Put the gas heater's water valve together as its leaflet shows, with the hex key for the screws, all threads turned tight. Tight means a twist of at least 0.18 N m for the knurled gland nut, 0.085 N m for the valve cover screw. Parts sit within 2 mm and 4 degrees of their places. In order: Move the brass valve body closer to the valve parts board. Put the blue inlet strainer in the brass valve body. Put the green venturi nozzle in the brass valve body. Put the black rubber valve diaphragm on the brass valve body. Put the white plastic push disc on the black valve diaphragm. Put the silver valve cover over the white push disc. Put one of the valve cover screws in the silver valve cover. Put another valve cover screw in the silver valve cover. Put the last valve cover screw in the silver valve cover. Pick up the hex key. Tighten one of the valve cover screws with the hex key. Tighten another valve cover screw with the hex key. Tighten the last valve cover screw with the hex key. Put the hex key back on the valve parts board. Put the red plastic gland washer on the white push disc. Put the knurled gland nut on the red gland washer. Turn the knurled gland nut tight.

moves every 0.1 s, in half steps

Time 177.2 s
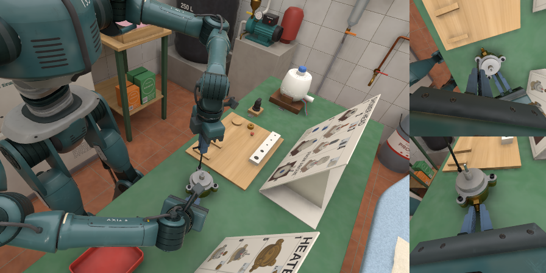C543 R510658350528560575594500465012e422606303 L511631375497600499539500408004e515571451

L500506500
hold
hold
hold
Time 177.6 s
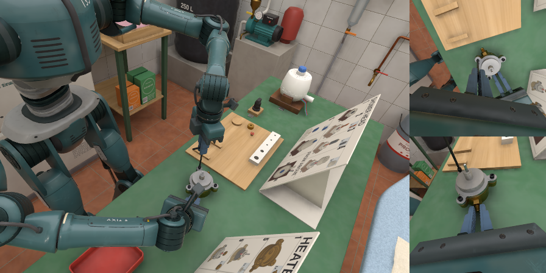C543 R510658350528560575594500465012e422606303 L511632375497600499539500408004e515572451

L500500500500548498500
L500500500500596498500
L500500500502616500500e502484494
L500500500502618500500
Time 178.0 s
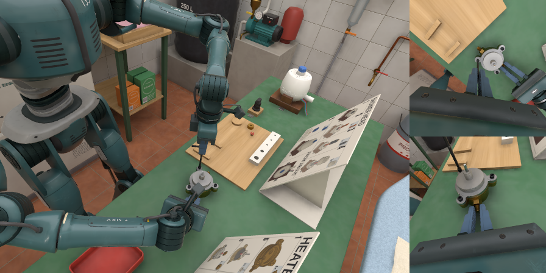C543 R510658350528560575594500465012e422606303 L511632375497600500486499401004e515570450

L500500502500618498500
L500500502500618500500
L502500500500618500500
L502500500500618500500
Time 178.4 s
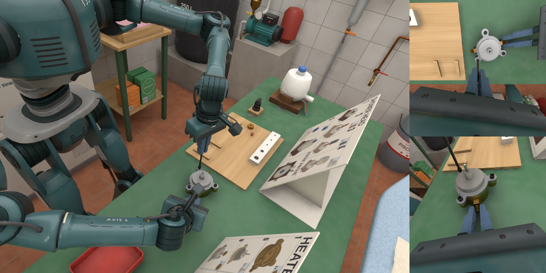C543 R510658350528560575594500465012e422605303 L511632375498600501416499446004e515569450

L502500500500618500500
L500500500500618500500
L500500500500618500500
L500500500500620500500
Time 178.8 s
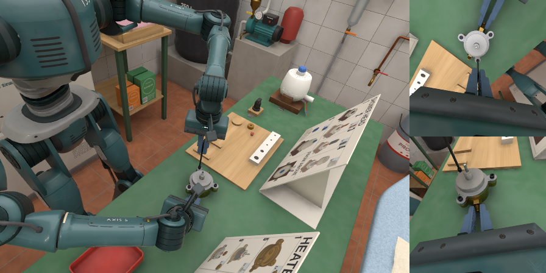C543 R510658350528560575594500465012e422605303 L511632375499600501404499529004e515567449

L500500500500618500500
L500500500500618500500
L502500500500618500500
L502500500500618500500e502484498
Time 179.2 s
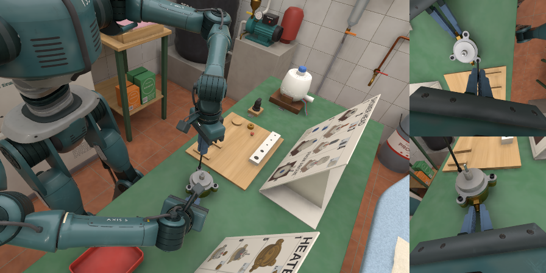C543 R510658350528560575594500465012e422605303 L511632375499600500460500591004e515566450

L500500500500618500500
L500500500500618498500
L500500500500618498500
L502500500502618500500
